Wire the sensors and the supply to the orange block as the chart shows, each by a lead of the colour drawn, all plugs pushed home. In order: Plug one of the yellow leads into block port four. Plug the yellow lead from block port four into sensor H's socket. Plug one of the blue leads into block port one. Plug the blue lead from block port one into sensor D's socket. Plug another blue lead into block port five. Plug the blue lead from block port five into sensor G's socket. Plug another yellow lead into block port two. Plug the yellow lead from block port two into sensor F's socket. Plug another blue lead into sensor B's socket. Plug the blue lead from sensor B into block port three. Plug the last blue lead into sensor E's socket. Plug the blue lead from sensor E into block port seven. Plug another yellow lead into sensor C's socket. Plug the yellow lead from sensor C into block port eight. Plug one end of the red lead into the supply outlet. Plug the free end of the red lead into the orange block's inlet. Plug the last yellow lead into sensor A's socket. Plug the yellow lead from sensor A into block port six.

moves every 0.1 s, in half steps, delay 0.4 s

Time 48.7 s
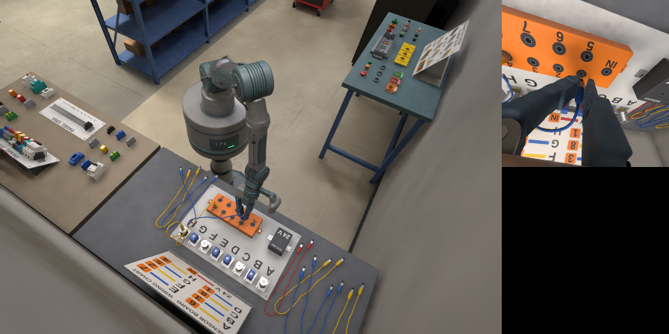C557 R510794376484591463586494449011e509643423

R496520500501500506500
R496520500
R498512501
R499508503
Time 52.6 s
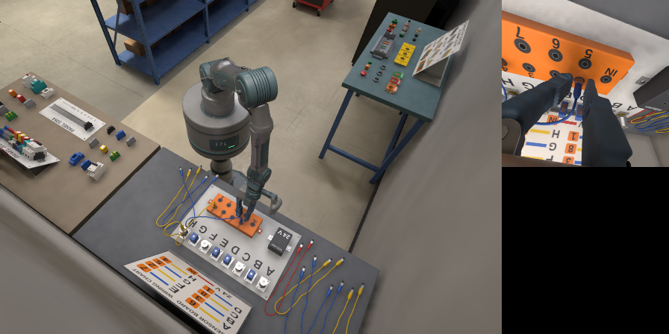C557 R511795378484591461587495451022e511641424

R418452546527500474500
R412470548528502476500
R412486553530502480500
R414494552531502481500
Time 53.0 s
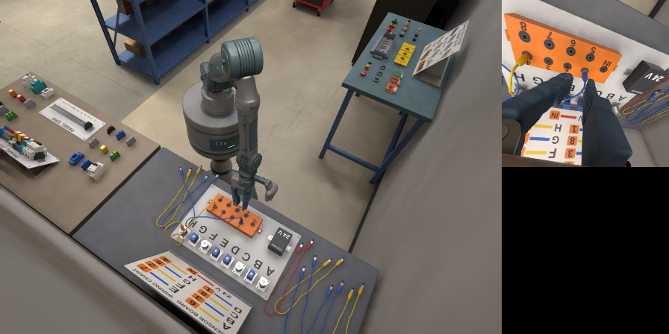C557 R505777384500596471587485453022e493624434

R418498550531502481500
R418500550529502482500
R419500547530500484500
R433498540525500487500
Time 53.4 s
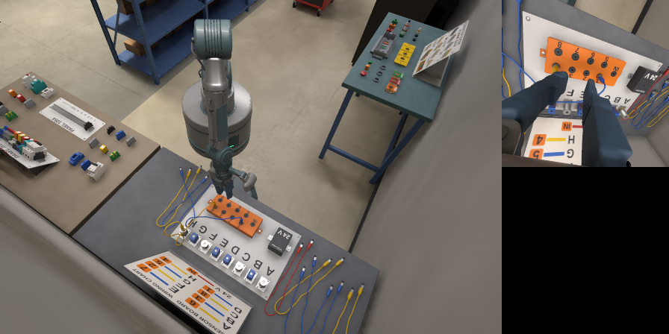C557 R488771394516598489584481450038e475620437

R451498531519500490500
R474500520
R491500509506498499500
hold
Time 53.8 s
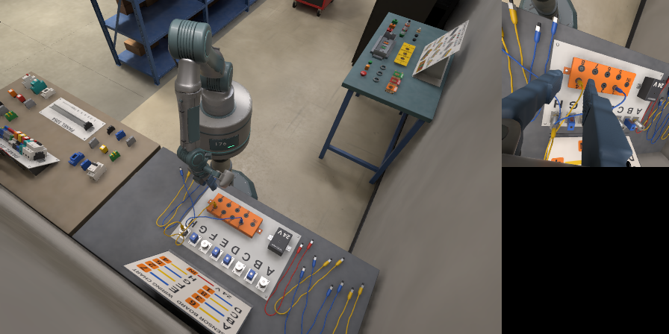C557 R472771403528595509581481445038e460623435

hold
hold
hold
hold
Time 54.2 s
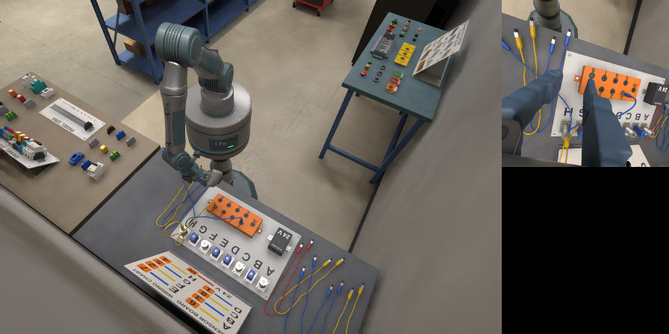C557 R467771406532594515581481444038e457624434

R504496503
hold
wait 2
R486498521502504499500
R468498539506506499500
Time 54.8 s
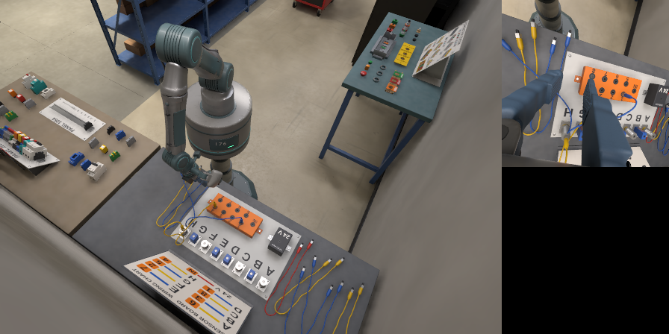C557 R467771405532594516581482444038e457624434

R456498553512494498500
R451498557518480499500
R455502556522472499500
R457506554524470499500
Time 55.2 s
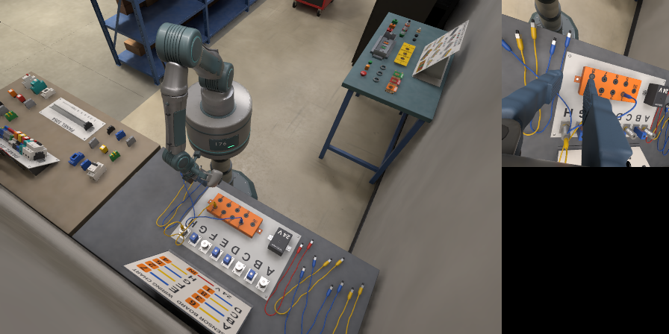C557 R465771408532593516580482443038e455624435

R459510551524470500500
R461512548523470499500
R466516542523470500500
R468518539525470501500
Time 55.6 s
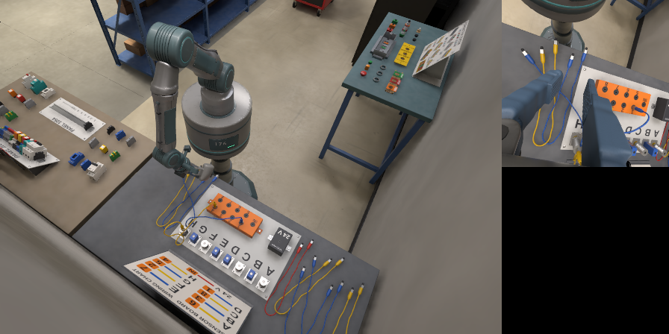C557 R456771419531590532587487452038e449627434

R472522536525470502500
R474524532525472501500
R476526528523472502500
R479526527522470501500
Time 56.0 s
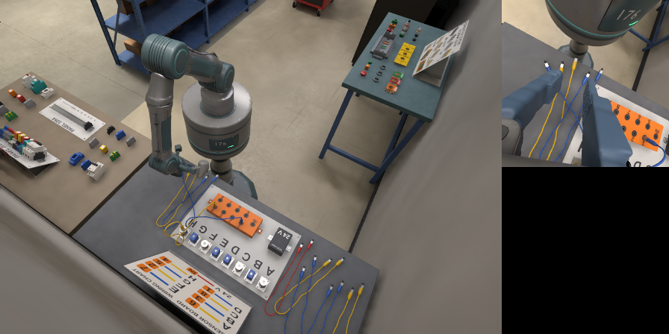C557 R448774427523583551595493469038e446634427

R482526526522470502500
R483526521522470501500
R484528518522472502500
R485528515522472503500
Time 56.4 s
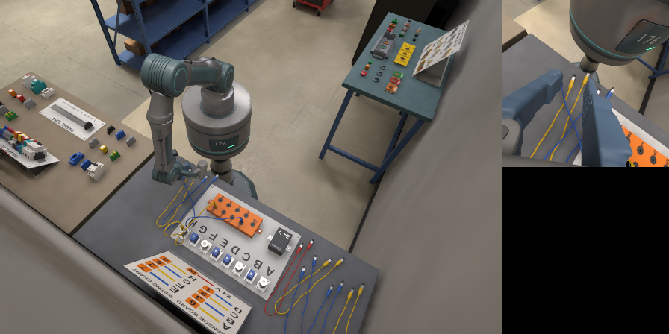C557 R442780433511572568599497488038e446644419

R488528515522470503500
R490526514522470502500
R489526512522470503500
R488528511520472504500
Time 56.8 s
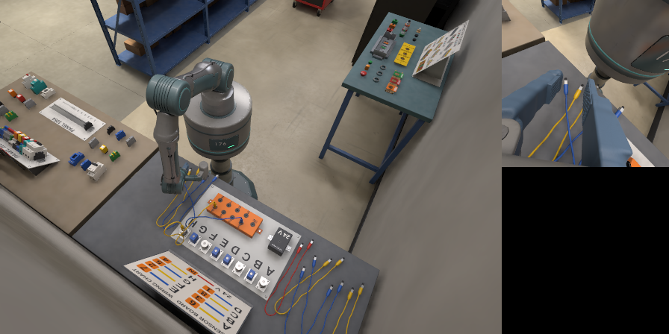C557 R438786437495560579600497508038e450657410

R491534511514482502500
R493538512
R495526508503500499500
hold
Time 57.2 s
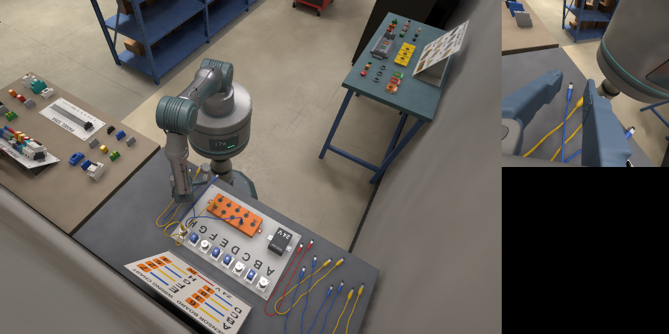C557 R436791439477547585596496528038e456670404

hold
hold
R502498504
R501500506500500500483
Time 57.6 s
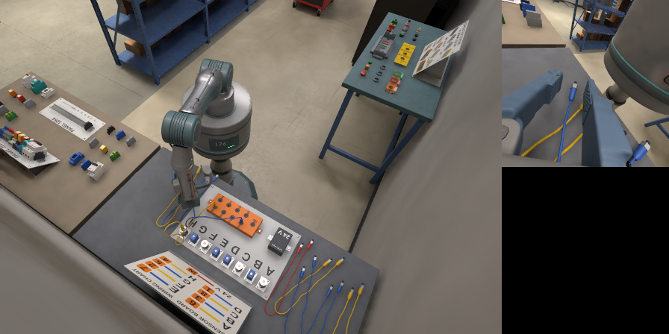C557 R434798441473542586594495533038e455677401

R494510515
R487522525
R483528533
R484528528499498502500
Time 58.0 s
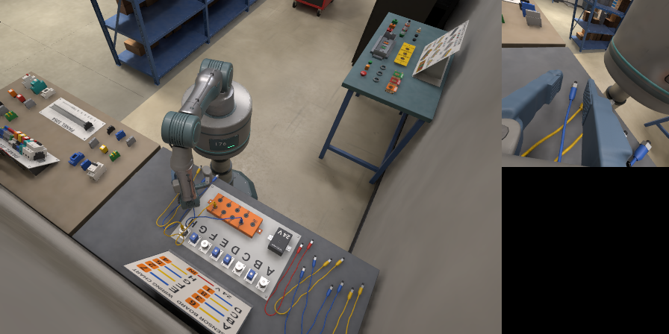C557 R434798441473542586594495533038e455677401

R491528518
R498526509
R500522503
R500516503
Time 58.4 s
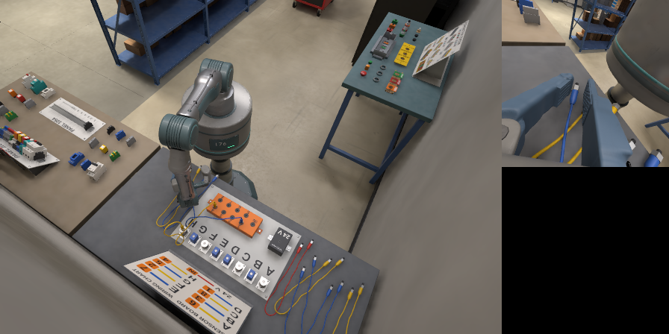C557 R431803445473542587594494533021e452682401

R499510502
R499508502
R499504502
hold
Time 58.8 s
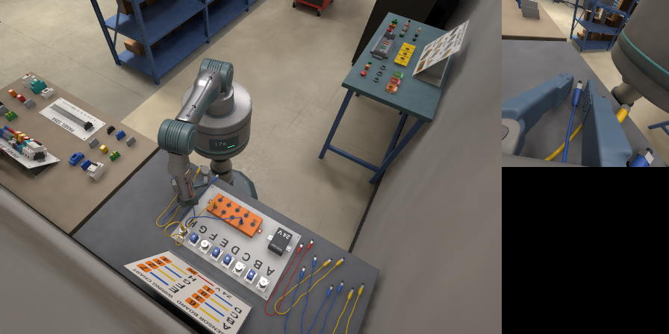C557 R430808447472542586594495533021e451687401

R499502502498500499479
hold
hold
hold
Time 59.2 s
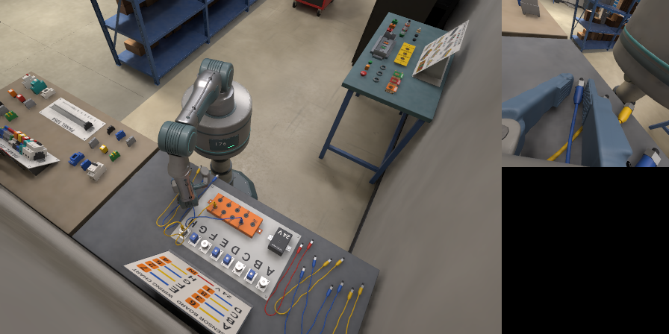C557 R430809447472542586594495533021e451688400

hold
hold
R499496502
R499486502
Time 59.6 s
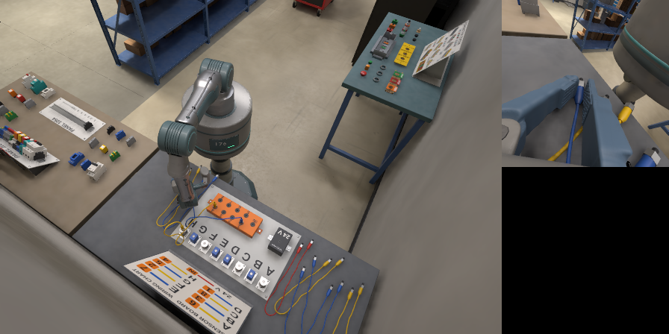C557 R430809447472542586594495533012e450688401

R500468503
R503448502
R503450502
R503472502
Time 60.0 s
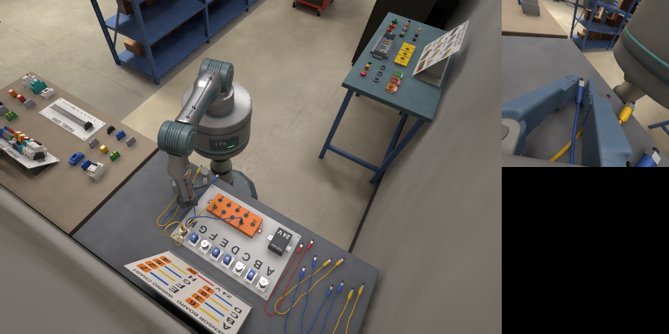C557 R430808447472542586594495533012e450686401

hold
hold
hold
hold
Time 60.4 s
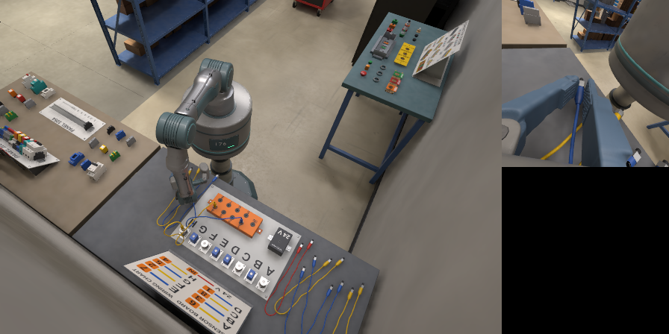C557 R430800447472543586594495533012e451678402

hold
hold
R504478491494500501500
R507460480490502500500
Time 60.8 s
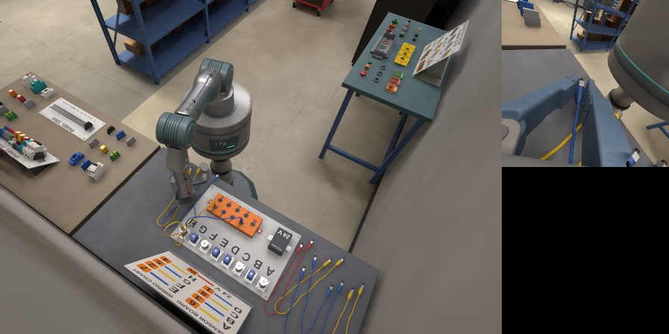C557 R430801447472542586594495533012e451679402

R512448474482510498500
R515448474476520493500
R514448471472524493500
R514450471473526493500
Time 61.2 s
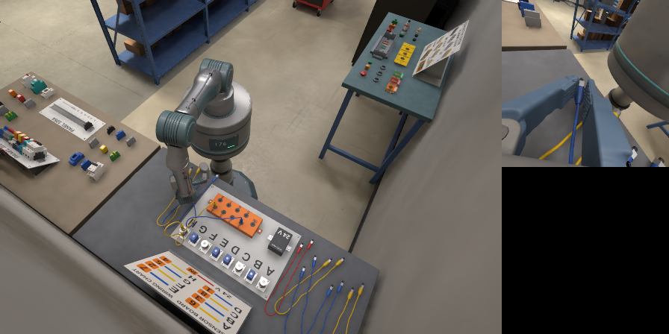C557 R431797444472545585594496533012e452673403

R513450473473524493500
R514450471471524492500
R515450469471522493500
R516450466471522494500
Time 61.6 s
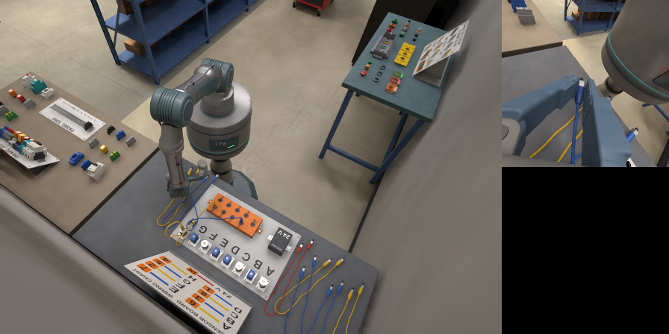C557 R433787438487561578598497519012e449655411

R516450464468520495500
R514448463468520496500
R513448461468518497500
R516448461468518496500
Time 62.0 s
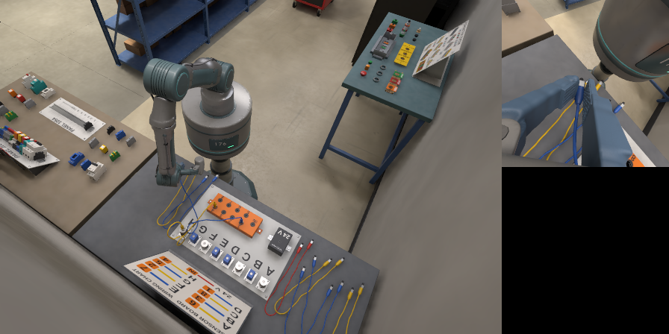C557 R436777431501576565600495504012e447639423

R517446456466516497500
R516444454466516498500
R517444453466516497500
R517444451464514498500
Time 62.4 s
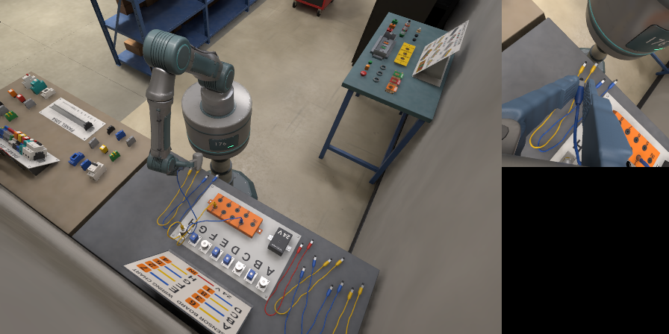C557 R439767423510589545599492492012e449625435

R516444449464514499500
R517440446464514500500
R517438444464512500500
R518438445464512501500
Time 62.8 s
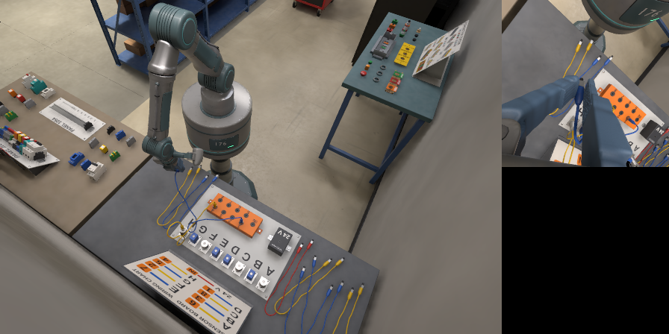C557 R442756413515597520598488484012e454615449

R519436442464512502500
R520434440464510501500
R525434434464508501500
R533438425466508501500
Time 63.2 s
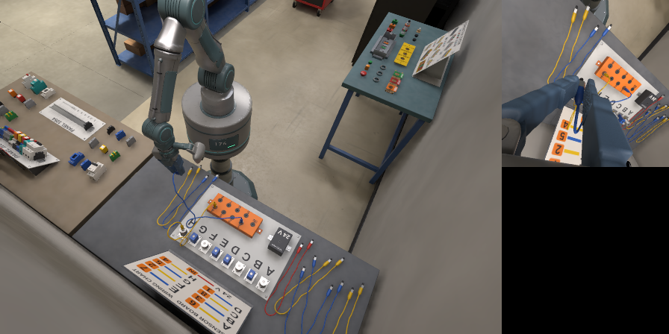C557 R445744401515599494596484478012e459608461

R547456417469506499500
R557478414473504498500
R565508417479502497500
R569528424484502496500
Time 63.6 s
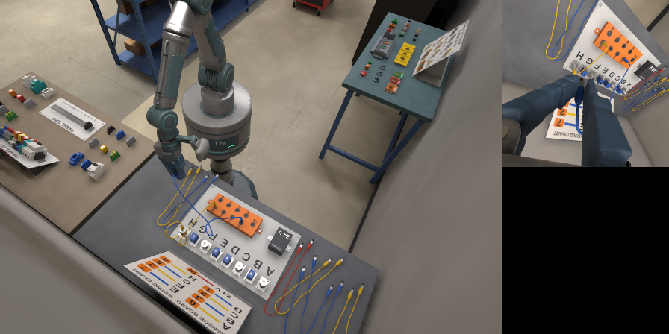C557 R450731387512594470595480476012e465604470

R570540429489504497500
R570544433491504498500
R571544436492506500500
R570546435492506502500
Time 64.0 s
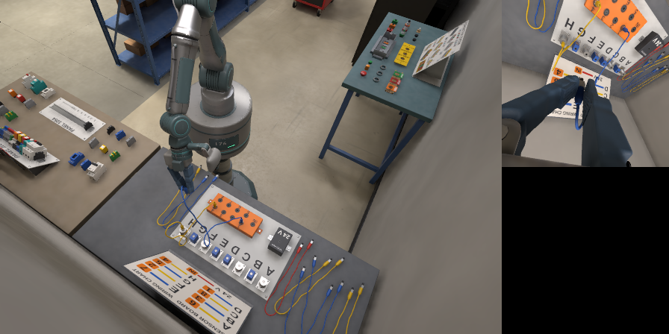C557 R462732369512589456594476477012e468606463

R571546433491506505500
R570546432493506504500
R565544438493508504500
R561544440493508505500
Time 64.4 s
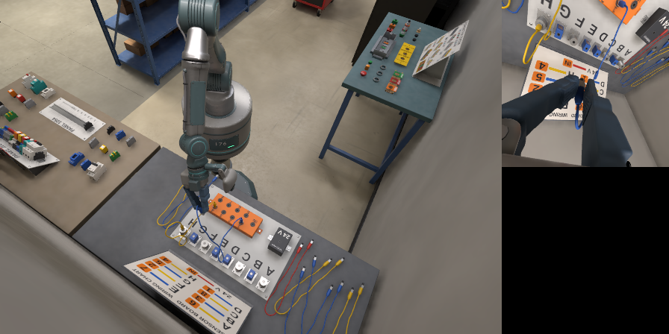C557 R476742355510587451593475474012e472613448

R554554446496510506500
R548568453499512509500
R536582466504516509500
R520594480508518509500
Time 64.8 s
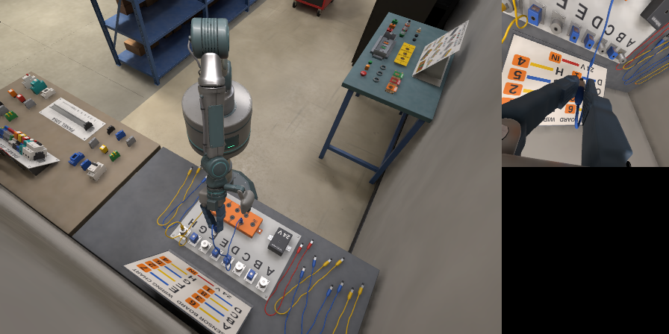C557 R489752342503585447593477470012e481622435

R507602492510520511500
R501604502510520511500
R498592505509516509500
R499570505506508506500
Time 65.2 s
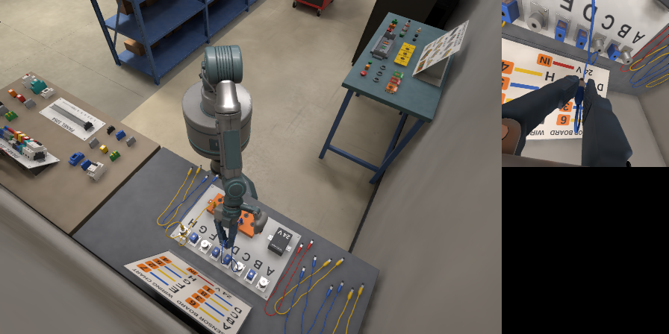C557 R496768334492586449590484459012e490635422

R498540504504502502500
R498516504
hold
hold
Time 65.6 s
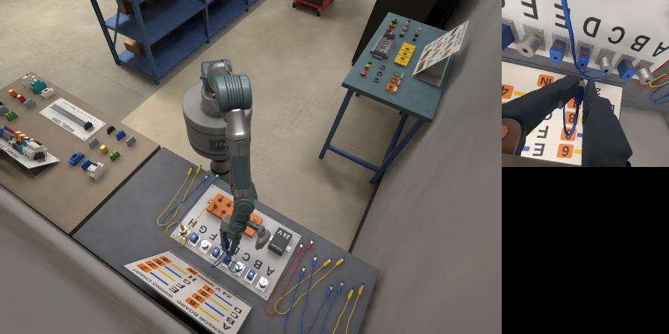C557 R496787334481588457586493449012e496650413

R499500503
R499510503497500502500
R499518503496500505500
R500520504495500503500
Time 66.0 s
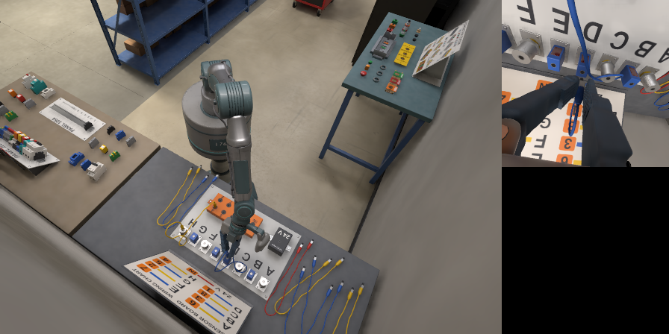C557 R496790334481588457586493449012e496652412

R501514502
R500508504
R499504503
R499504503
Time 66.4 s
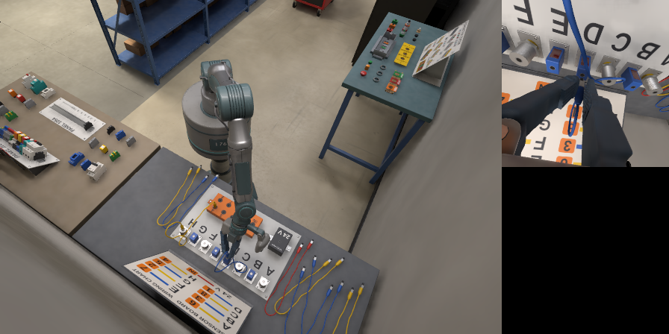C557 R496793334479587455586494449012e497654411

R499506503
hold
hold
hold
